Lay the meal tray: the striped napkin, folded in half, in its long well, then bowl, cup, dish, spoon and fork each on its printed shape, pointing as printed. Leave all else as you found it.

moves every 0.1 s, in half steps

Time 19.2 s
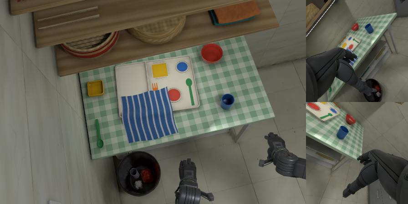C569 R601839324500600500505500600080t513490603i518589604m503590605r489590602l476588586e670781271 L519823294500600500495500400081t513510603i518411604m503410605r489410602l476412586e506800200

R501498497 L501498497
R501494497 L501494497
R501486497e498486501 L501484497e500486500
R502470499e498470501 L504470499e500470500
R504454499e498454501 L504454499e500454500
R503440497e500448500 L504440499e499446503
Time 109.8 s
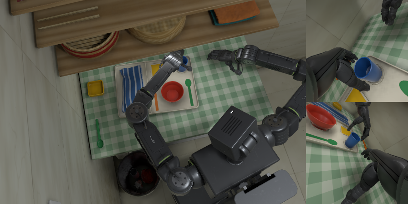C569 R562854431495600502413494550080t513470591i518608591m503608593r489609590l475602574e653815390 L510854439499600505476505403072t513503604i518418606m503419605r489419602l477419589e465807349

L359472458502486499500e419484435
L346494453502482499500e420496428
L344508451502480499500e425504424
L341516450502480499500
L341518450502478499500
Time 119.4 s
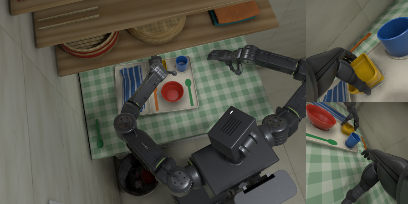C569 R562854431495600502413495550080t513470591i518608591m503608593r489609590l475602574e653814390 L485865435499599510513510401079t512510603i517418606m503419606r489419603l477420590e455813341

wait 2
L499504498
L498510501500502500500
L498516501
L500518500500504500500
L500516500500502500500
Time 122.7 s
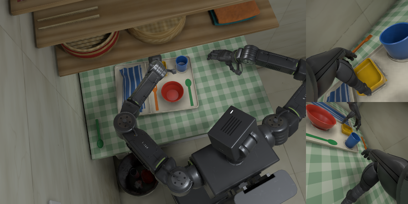C569 R562854431495600502413495550080t513470591i518608591m503608593r489609590l475602574e653813390 L485861436499599510511510401081t513511603i519410604m504409605r489441599l478432591e455811341

Lr503525460l504536461
Ll502513468
Ll500500485
Lr500500496l500499495
hold
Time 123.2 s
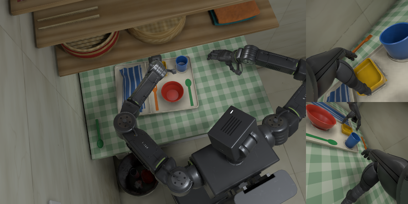C569 R562854431495600502413495550080t513470591i518608591m503608593r489609590l475602574e653813390 L485861436499599510511510401081t513511603i520410604m505410606r492466558l482467551e455811341

hold
hold
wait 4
L483498483t500489502i500508501m500505500
L465498464500498500500t500483502i500514501m500511500
L440500440500486500500t500483502i500514501m500511500
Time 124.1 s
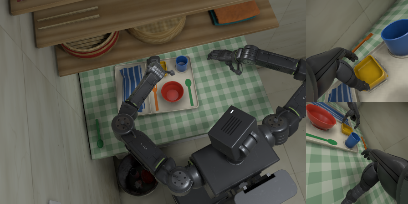C569 R562854431495600502413494550080t513470591i518608591m503608593r489609590l475602574e653813390 L482861433498599510512510401067t513499605i520421605m505418606r492466556l482467550e453811339

L422502421499470498500t500488500i500512500m500511500e447498437
Re496508501 L406502408497450499500t500489500i500512500m500511500e443494426
L399502400497436499500t500489500i500511500m500512500e451496429
L396502399497428499500t500488500i500512500m500512500e455496429
Re497504503 L399500400497424497500t500496500i500505500m500512500e468494440
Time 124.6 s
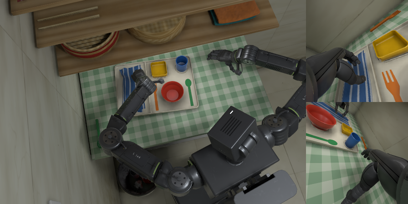C569 R561854431495600502413494550080t513470591i518608591m503608593r489609590l475602574e653814390 L462862415496600508548509413032t513482605i520439606m505435606r492466556l482467550e442810324

Re497500503 L403502405495422498500t500497500i500505500m500506500e474476450
Re498496501 L406500408495422498500t500500499i500501500e481456462
Re498502501 L409502409496422500500t500495499i500504499m500501499r500500499l501500499e486444469
L409500411497422499500t500498500i500501500m500502500l501500500e492436473
Re499500503 L407502410497420499500t500497499i500502499m500503499e493442477
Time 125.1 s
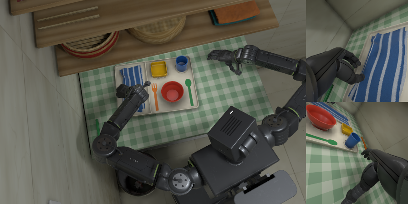C569 R561854431495600502413495550080t513470591i518608591m503608593r489609590l475602574e653814390 L443863396495600504586506450024t513479604i520443605m505441605r492466555l482467550e437802315

L404500407497420497500t501492498i500504499m500505498r500500498l500500499e498438477
L400500404497420497500t500501500i500499500m500501500r500500501l500501500e499436477
L399500400499422496500i500498501r500500501l500500501e501440476
L397502401499426498500l500500501e499454470
L400502404499436498500e496470467
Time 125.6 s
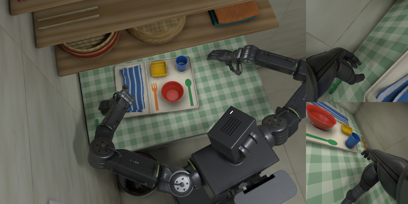C569 R561854431495600502413495550080t513470591i518608591m503608593r489609590l475602574e653814390 L423863377497600501600503501024t513479604i520442605m505443605r492466556l482467550e436791309

L410502413497450499500e493486464
L423502425497466499500e491496461
L443506441498480501500
L460508458
L477506475
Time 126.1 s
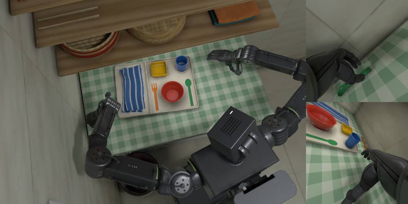C569 R561854431495600502413495550080t513470591i518608591m503608593r489609590l475602574e653814390 L409865364497600500598503521024t513479604i520442605m505443605r492466556l482467550e434789301

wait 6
L502498499
hold
hold
L503508497
L506518493
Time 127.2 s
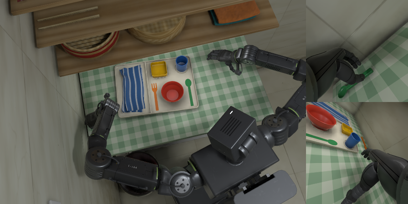C569 R561854431495600502413495550080t513470591i518608591m503608593r489609590l475602574e653814390 L409865364497600499598503521024t513479604i520442605m505443605r492466556l482467550e434790300

L506528493
L506532493
L504530494
L503524497
hold
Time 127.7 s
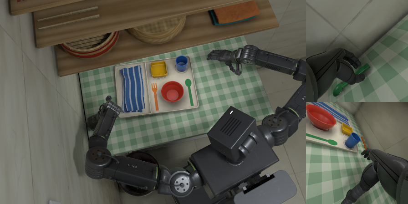C569 R561854431495600502413495550080t513470591i518608591m503608593r489609590l475602574e653814390 L409871363497600499598503521024t513479604i520442605m505443605r492466556l482467550e433793301

L501506497
hold
hold
Lt500497500i500503500m500503500
Lt500495500i500506500m500505500
Lm500505500
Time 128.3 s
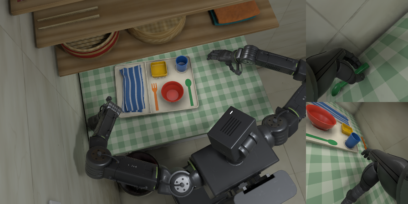C569 R561854431495600502413495550080t513470591i518608591m503608593r489609590l475602574e653814390 L409872363497600499598503521020t513477604i520445606m505445605r492466556l482467550e433793301

Lt500496500i500506500m500505500
Lt500496500i500506500m500505500
Li500506500m500505500
Lt500501500i500502500m500505500
Lt500496499i500503499m500502499
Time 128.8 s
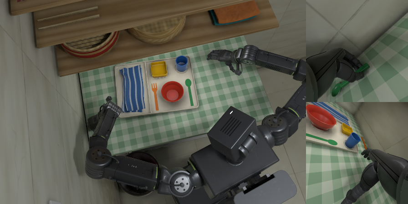C569 R561854431495600502413495550080t513470591i518608591m503608593r489609590l475602574e653814390 L409872363497600499598503521011t513475605i520451606m505452606r492466556l482467550e433793301

Lt501490497i499504498m500503498r500500498l500500498
Lt501486496i499505498m500504497
Lr500500497l501500498
Li499507497m499505497l501500498
L502496499i499507498r500500498
L506478500r500500498l500500498
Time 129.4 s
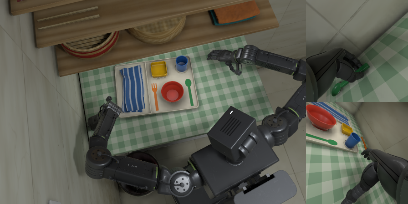C569 R561854431495600502413495550080t513470591i518608591m503608593r489609590l475602574e653814390 L410872363497600499598503521009t513473604i520452606m505451605r492466552l483467547e433793301

L517456504502504499500e502480495
L547442512502518499500m500505498r500500498l500500498e504468488
L581440520500536500500e505462485
L606448525500556500500t502487496r500500498l500499498e505468485
L616458528500570500500e505472485
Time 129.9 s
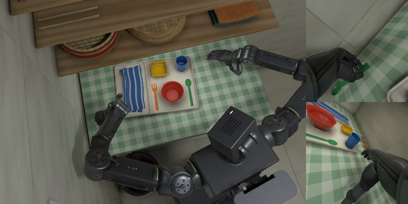C569 R561854431495600502413495550080t513470591i518608591m503608593r489609590l475602574e653814390 L423861366497600501600503500009t513473604i520452606m505451605r492466549l482466544e434787298

L616470528499578498500
L611476526499582498500r500499499l500499499
L604480526499582498500
L601482523499582498500
L597484522500582500500r499499499l500499499e493514483
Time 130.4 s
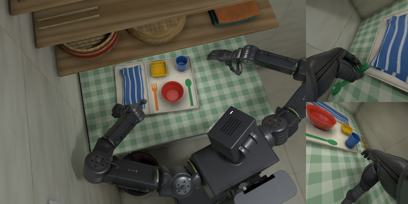C569 R561854431495600502413495550080t513470591i518608591m503608593r489609590l475602574e653814390 L445857372497600501584503446009t513473604i520452606m505451605r492466548l482465543e434785295

L594486521500584500500e491530482
L590486523502584499500e488542481
L588486522501584497500e493534488
L588486522501582497500
L587486520501582497500
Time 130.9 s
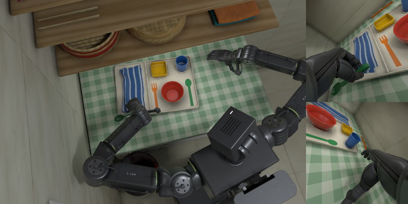C569 R561854431495600502413495550080t513470591i518608591m503608593r489609590l475602574e653814390 L463854376499600502540502408009t513473604i520452606m505451605r491465547l482464543e433790292

L587484520502582499500
L585484520502582499500
L586484522502584499500e509478533
L586486522501584497500e512474541
L588486522501582497500e515472550
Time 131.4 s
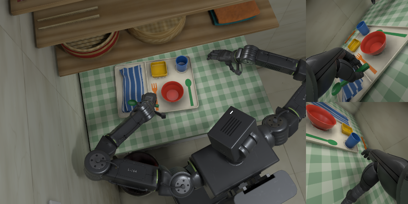C569 R561854431495600502413495550080t513470591i518608591m503608593r489609590l475602574e653814390 L481851381500600502483502402009t513473604i520452606m505451605r491465547l482464543e434787297

L589486523501582497500
L591484525502582499500
L593484524502582499500
L596486525501582497500
L600488525501582497500
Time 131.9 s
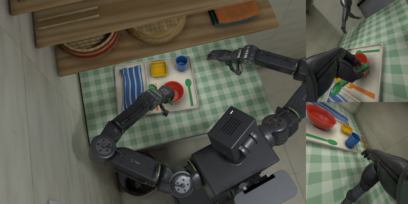C569 R561854431495600502413495550080t513470591i518608591m503608593r489609590l475602574e653814390 L500849385501600501432501427009t513473604i520452606m505451605r491465547l482464543e438784310

L605496528501582497500
L610508528501582497500
L609528526501580497500e554560612
L601550523501574497500i498508497m500505498r500499499e560564605
L577568517501558497500
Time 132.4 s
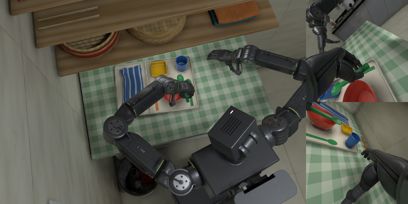C569 R562854431495600502413495550080t513470591i518608591m503608593r489609590l475602574e653814390 L521854391502600500403501475009t513473604i520452606m505451605r491464547l482464543e447794332

L551578510501538497500
L525572503501520497500
L511558500
L504536499
hold
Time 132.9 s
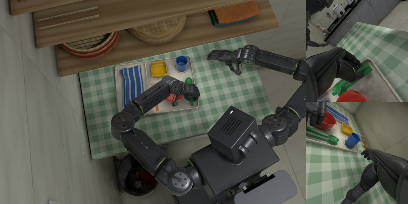C569 R561854431495600502413495550080t513470591i518608591m503608593r489609590l475602574e653814390 L526866392503600500401503487009t513473604i520452606m505451605r491464547l482464543e453805339

hold
L499500496
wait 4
L499498496
hold
hold
hold
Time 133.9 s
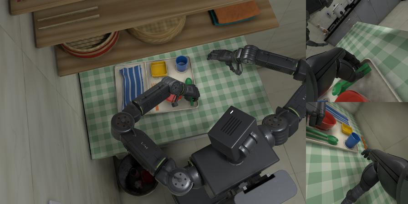C569 R562854431495600502413495550080t513470591i518608591m503608593r489609590l475602574e653814390 L526866392503600500401503487009t513473604i520452606m505451605r491464547l482464543e452805339

L498504501
L498510501500498500500
L499516503500496500500
L498518501
L500516500
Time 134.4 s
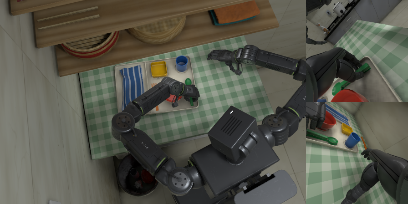C569 R562854431495600502413495550080t513470591i518608591m503608593r489609590l475602574e653814390 L525869392503600500401503485009t513473604i520452606m505451605r491464547l482464543e453806339

L499512498
L499508498
hold
hold
hold
Lt502490497i499505498m500504499
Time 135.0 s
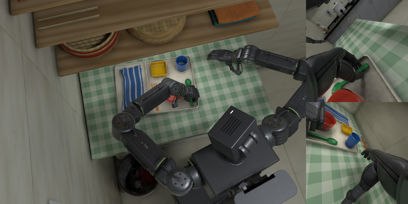C569 R562854431495600502413495550080t513470591i518608591m503608593r489609590l475602574e653814390 L525871393503600500401503485009t513473604i520452606m505451605r491464547l482464543e453808339

L499500498t501497499i500502499m500501499
Lt500501500i500499500m500499500
Lt500501500i500499500m500499500
Lt500502500i500498500m500498500
L499496498t500502500i500498500m500497500
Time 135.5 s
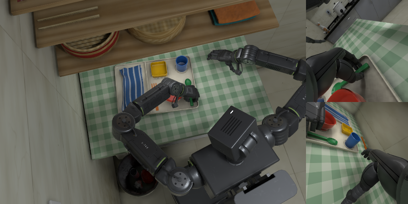C569 R562854431495600502413495550080t513470591i518608591m503608593r489609590l475602574e653814390 L525871393503600500401503485013t513475604i520450606m505449605r491464547l482464543e453808339

L499482498t500502500i500498500e501484502
L501466497t500501500m500497500
L501446497t500499500i500497500m500498500r500500501l500500501
L499434496r500502505l501502503
L499428496r500501504l501502505
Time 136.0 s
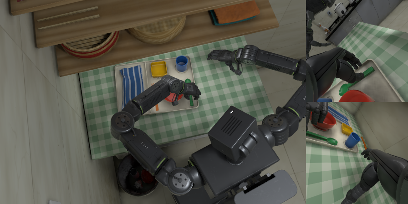C569 R562854431495600502413495550080t513470591i518608591m503608593r489609590l475602574e653814390 L525862393503600500401503485017t513476604i520446606m505446605r491465550l482466544e452803339

L499430496r500502504l500501503
L499438498r500501504l500502503e501468497
L499450498r500500504l500501502
L501468497l501501502
hold
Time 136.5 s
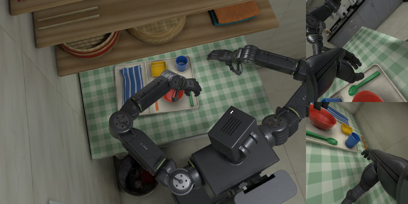C569 R562854431495600502413495550080t513470591i518608591m503608593r489609590l475602574e653814390 L526852393503600500401503485017t513475604i520446606m505446605r492466555l482468549e452797338

L499492498r500500501l500500501
hold
hold
hold
R497494497503502501500
R483476494509504512500
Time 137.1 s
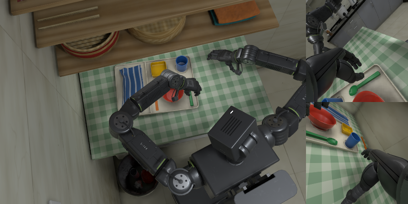C569 R561854431495600502413494550080t513470591i518608591m503608593r489609590l475602574e653814390 L526851393503600500401503485017t513475604i520446606m505446605r492466556l482468550e452797338

R461446489522508528500e504510494
R444412479530510544500e508520488
R441394469533510552500e510520487
R453404467526506546500e509512490
R471438475517502532500e508506493
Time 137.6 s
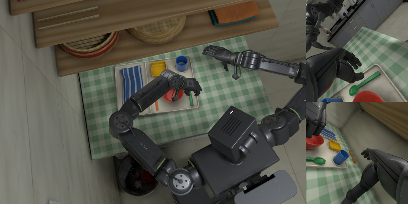C569 R551839428470593521422464551080t513470591i518608591m503608593r489609590l475602574e655816388 L525851393503600500401503485017t513475604i520446606m505446605r492466556l482468550e452796338

Re505504496
hold
R499496496
hold
hold
B500500502
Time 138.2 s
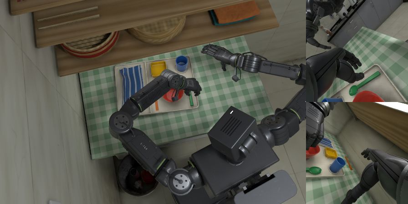C569 R550835427463590524425456550080t513470591i518608591m503608593r489609590l475602574e656816387 L526851393503600500401503485017t513475604i520446606m505446605r492466556l482468550e452797338

B500500510
B500500524
B500501539
B500501552
B500501562
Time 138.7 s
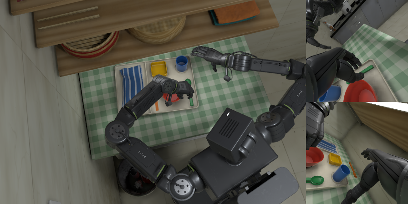C569 R535835424461590520420456541080t513470591i518608591m503608593r489609590l475602574e645816397 L515851388503600500403503475017t513475604i520446606m505446605r492466556l482468550e448797325

B500501569
B500501573
B500501574
B500501571
B500500565
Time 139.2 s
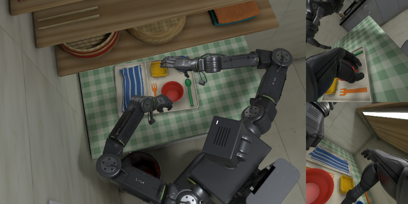C569 R501835412457590509412456519080t513470591i518608591m503608593r489609590l475602574e614816415 L491851372503600501413503450017t513475604i520446606m505446605r492466556l482468550e443797293

B500500556
B500501545
B500501532
B500500518
hold
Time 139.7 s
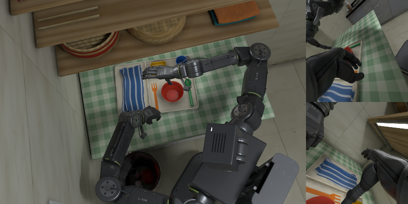C569 R484835401457590502410457505080t513470591i518608591m503608593r489609590l475602574e595816421 L480851360503600501422503438017t513475604i520446606m505446605r492466556l482468550e444797276

hold
hold
hold
hold
Rt500500501i500500502
Rt500504504i501495505m501497502r500492504l499501498
